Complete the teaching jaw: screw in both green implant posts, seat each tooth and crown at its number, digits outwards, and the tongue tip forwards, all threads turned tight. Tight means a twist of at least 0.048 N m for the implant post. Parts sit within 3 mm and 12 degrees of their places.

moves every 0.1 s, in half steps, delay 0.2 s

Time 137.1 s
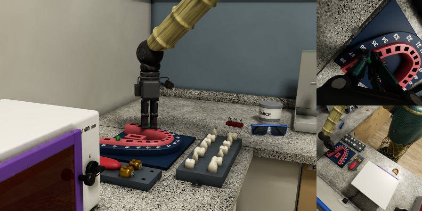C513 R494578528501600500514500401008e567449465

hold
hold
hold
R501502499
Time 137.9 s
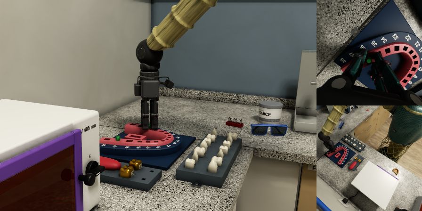C513 R494577528502600500513500401024e566448464

R516440467503440495500e533450486
R524460452506412489500e532450485
R529484445508396488500e533456486
R527496443510390491500e536456489
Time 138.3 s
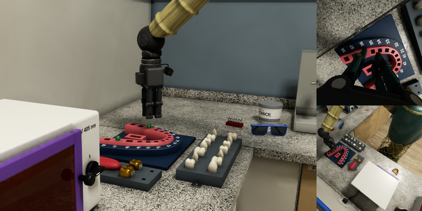C513 R497566523504600503544501410024e571440462

R529498442512390492500e543456491
R529498442513390496500
R527498441513390499500
R527498441514390501500e565462509
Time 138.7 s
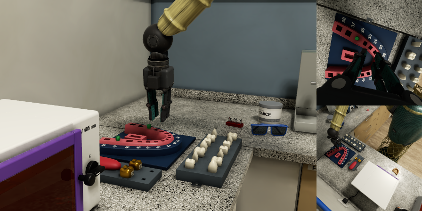C513 R503565511504599516596501472024e580430459

R527498441513390502500
R526498442511390506500
R526498442508392509500e602500559
R524498446507402510500e613522581
